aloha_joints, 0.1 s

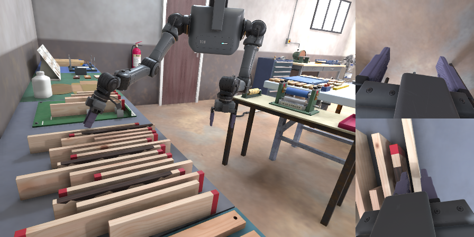R joints 33 21 4 53 12 -68 34, 629 -568 104, 25 -40 -88, -85 -53 0, 25. L joints 11 -6 -23 91 -2 -104 26, 461 53 96, 0 0 -100, 0 -100 0, 94. Torso joints 611. Base. Camera 1476 -131 489, -93 -4 -35, -7 99 7
[0.198, -0.098, -0.406, 1.595, -0.043, -1.815, 0.459, 1.00, 0.569, 0.365, 0.066, 0.934, 0.203, -1.191, 0.602, 0.27, 0.611, 0.000, 0.000, 0.000]

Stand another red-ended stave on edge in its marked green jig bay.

[0.198, -0.098, -0.406, 1.594, -0.043, -1.815, 0.459, 1.00, 0.571, 0.360, 0.065, 0.910, 0.203, -1.169, 0.606, 0.27, 0.611, 0.000, 0.000, 0.000]
